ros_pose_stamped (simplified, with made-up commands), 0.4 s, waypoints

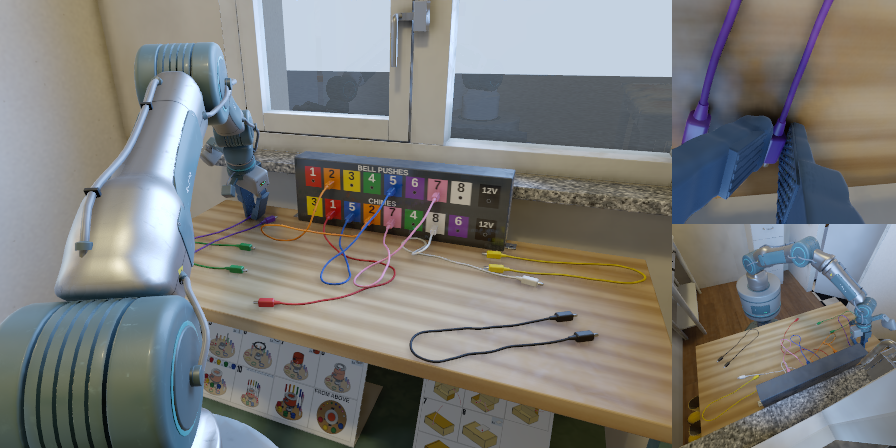R 622 571 16, 29 25 -92, -10 97 23, 10. Base. Camera -60 -317 460, 68 61 -40, 66 -75 -3
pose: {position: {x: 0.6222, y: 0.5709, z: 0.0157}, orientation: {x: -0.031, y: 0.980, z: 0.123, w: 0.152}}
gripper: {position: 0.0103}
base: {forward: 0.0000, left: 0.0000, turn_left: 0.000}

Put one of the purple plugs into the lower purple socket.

pose: {position: {x: 0.6222, y: 0.5707, z: 0.0471}, orientation: {x: -0.031, y: 0.980, z: 0.122, w: 0.152}}
gripper: {position: 0.0000}
